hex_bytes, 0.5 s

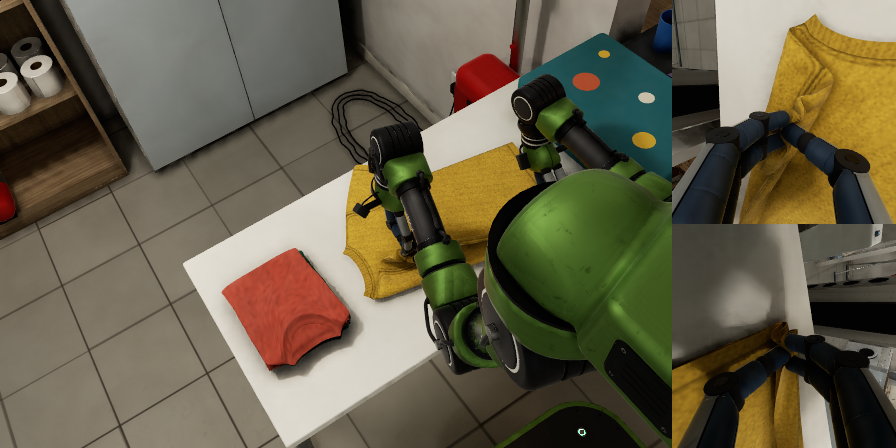R 318 1108 792, 27 67 -69, 21 -74 -64, 0, tips 0 -4 145, 12 9 146, -12 7 146. L 14 1074 705, 19 86 -48, -46 51 73, 0, tips 0 6 144, 12 -3 145, -12 -4 145. Base. Camera 1136, -9 81 58, 99 12 0

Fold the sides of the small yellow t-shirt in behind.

800800800800800800FFF8008008008008008008008008007AF9D185C9DC84D802FFF800800800800800800800800800800800800
